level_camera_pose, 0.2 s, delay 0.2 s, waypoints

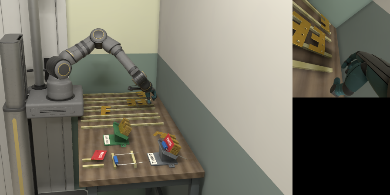R 60 726 1831, 21 98 2, 45 -11 89, 18, tips 14 18 90, 14 60 91, 6 37 62. Base. Camera 1626, 1 36 93, 100 -3 0
R515681708521598502545489589018t500500500i500500500m500500500 B500500500

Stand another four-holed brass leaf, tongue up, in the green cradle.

R501687731505600498493502600019i500500501
